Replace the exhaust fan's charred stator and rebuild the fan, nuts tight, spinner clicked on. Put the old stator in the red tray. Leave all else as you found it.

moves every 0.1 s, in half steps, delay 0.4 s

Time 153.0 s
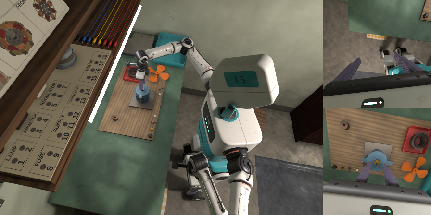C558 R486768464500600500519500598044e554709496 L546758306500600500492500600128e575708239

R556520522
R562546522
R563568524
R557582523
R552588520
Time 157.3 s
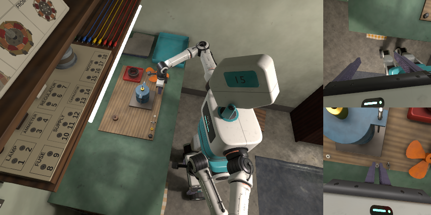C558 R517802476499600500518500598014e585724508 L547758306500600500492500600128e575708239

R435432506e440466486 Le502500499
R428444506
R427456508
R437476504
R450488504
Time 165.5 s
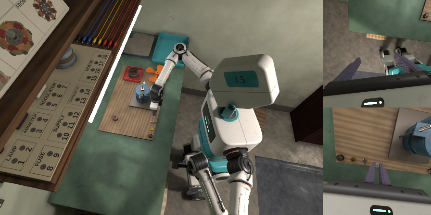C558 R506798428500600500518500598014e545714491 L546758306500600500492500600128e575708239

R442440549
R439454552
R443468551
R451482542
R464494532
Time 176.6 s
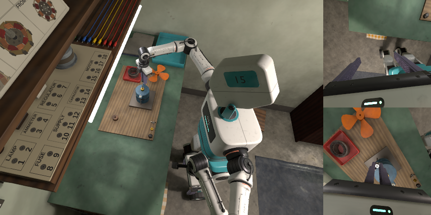C558 R488779479500600500545500411015e560713500 L547758306500600500492500600128e575708239

R499502498500608500500
R499502498500608500500
R499502498500600500500
R499502498500564500500
hold
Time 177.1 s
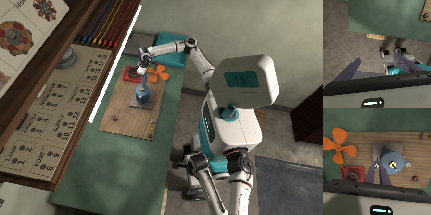C558 R488779479500600500448500415015e560713500 L547758306500600500492500600128e575708239

hold
hold
R499502498500500500525
hold
hold
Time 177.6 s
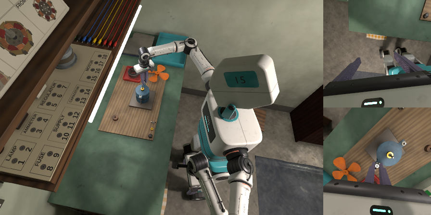C558 R488779479500600500414500450015e560713500 L547758306500600500492500600128e575708239

hold
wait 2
R499498511
R497496528
R503496539e508496504
R514498540
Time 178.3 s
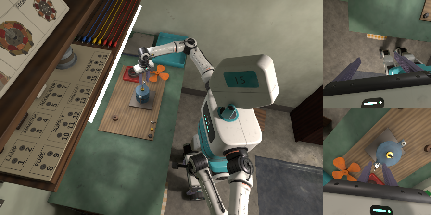C558 R488780478500600500414500450040e560713500 L547758306500600500492500600128e575708239

R528500532
R539500517
R540500499
R535500480
R527500466
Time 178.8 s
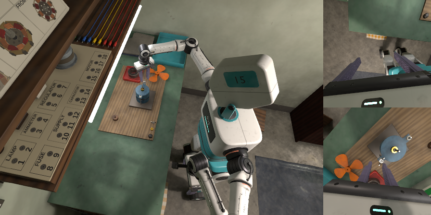C558 R490779487500600500414500450040e565714502 L546758306500600500492500600128e575708239

R523500461
R510500461
R490502462
R471502467
R459500481
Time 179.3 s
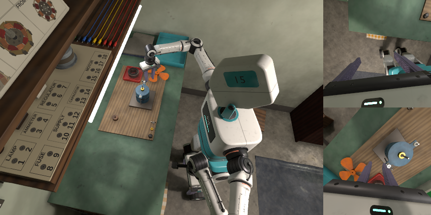C558 R499779483500600500414500450040e571716505 L546758306500600500492500600128e575708239

R458498498
R465500520
R473500534
R478500540
R490500539
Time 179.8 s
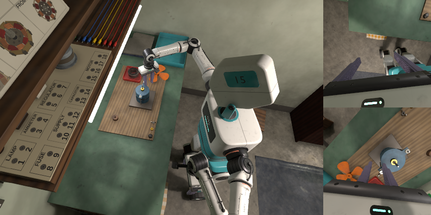C558 R493779476500600500414501450040e563713501 L547758306500600500492500600128e575708239

R512502537
R529500530
R542500520
R542500502
R535500480
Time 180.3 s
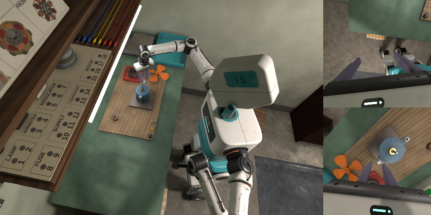C558 R488779484500600500414500449040e562714501 L546758306500600500492500600128e575708239

R525500467
R523500461
R510500458e499490498
R490500462
R469500468
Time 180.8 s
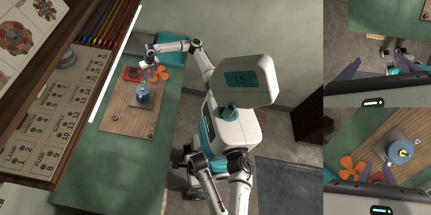C558 R497779485499600500414500450040e570717504 L546758306500600500492500600128e575708239

R458500480
R458500498
R465500520
R473502534
R480502539
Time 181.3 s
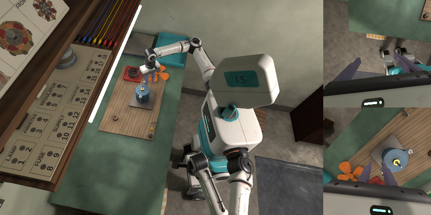C558 R496780476500600500414501450039e564713502 L547758306500600500492500600128e575708239

R493500539
R512500537
R528500532
R539500520
R542500502
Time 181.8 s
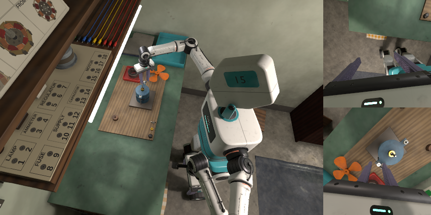C558 R488780483500600500414500449040e561713501 L546758306500600500492500600128e575708239

R536500481
R527500466
R523500461
R512500460
R490502462
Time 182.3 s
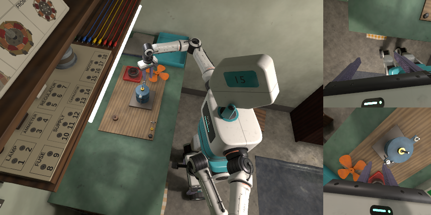C558 R496780487500600500414500450040e570716504 L546758306500600500492500600128e575708239

R469502468
R458500480e458480483
R458500498e468480485
R465500520
R473500534
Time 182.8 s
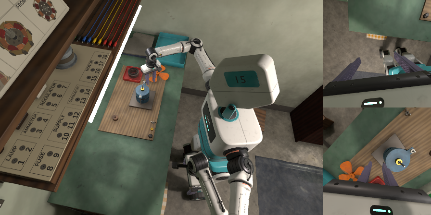C558 R498780477500600501414500450039e567715503 L547758306500600500492500600128e575708239

R478500540
R491500540
R512500537
R529500530
R541500519
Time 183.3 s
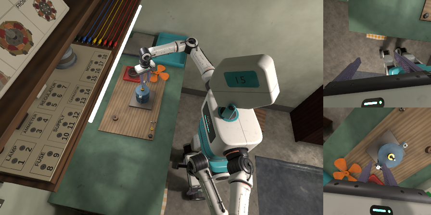C558 R489780480500600500414500450040e561712500 L547758306500600500492500600128e575708239

R542500502
R533500481
R525500467
R523500461
R510500458
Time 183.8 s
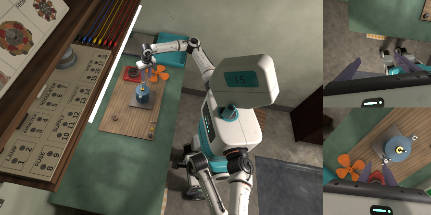C558 R494780488500600500414500450040e569716504 L546758306500600500492500600128e575708239

R489500460
R481502469
R487502484
hold
hold
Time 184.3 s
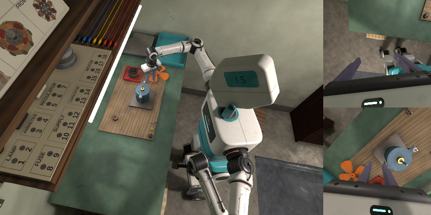C558 R499780479500600501414500450039e569716504 L547758306500600500492500600128e575708239

hold
R500500500500498500496
hold
R500490500500500500500
R500472500
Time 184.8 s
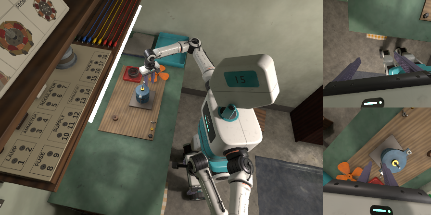C558 R497780476500600500414500450039e567715503 L547758306500600500492500600128e575708239

R499456498500490500500
R501444494500468500500
R502442486500450500500
R503452472500436500500e489480493
R505466458500426500500e485480491
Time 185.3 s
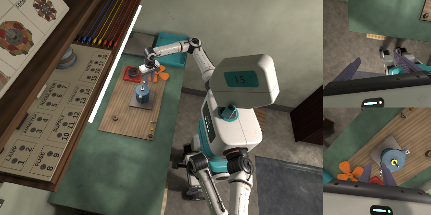C558 R497775476500600500416500446035e567714503 L547758306500600500492500600128e575708239

R506480447502418499500e485482491
R508494443500414500500
R508506443499412498500
R507512448499412498500
R506516449500412500500
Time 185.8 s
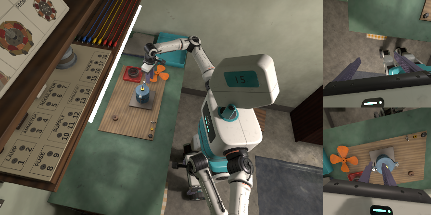C558 R498763467500600501464500407035e564709501 L547758306500600500492500600128e575708239

R507518451500412500500
R507520454499412498500e481494489
R506522457499412498500e485492491
R503522456498410501500
R505524458498410501500
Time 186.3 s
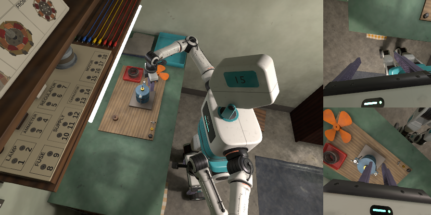C558 R500766452500600501546501411035e558709498 L546758306500600500492500600128e575708239

R506526459499412498500
R504526461499412498500
R503528459500412500500e476502486
R506528459500412500500e478498485
R507530461500412500500e476502483
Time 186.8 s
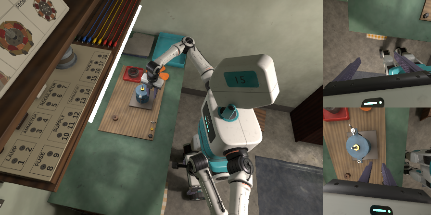C558 R502773440500600500597500476035e553708495 L547758306500600500492500600128e575708239

R504532461500412500500e476504483
R504534461499412498500
R506536462499412498500
R504538461498410501500
R504544461498410501500
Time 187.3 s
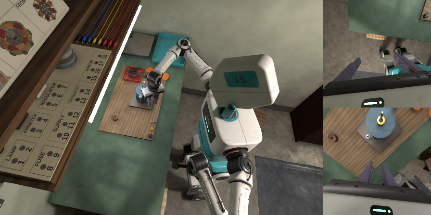C558 R503781429500600501582500557035e546709491 L547758306500600500492500600128e575708239

R504548461500412500500e471512477
R504550466500418500500e473512476
R503552472500426500500
R502546480500440500500
R501536489500456500500
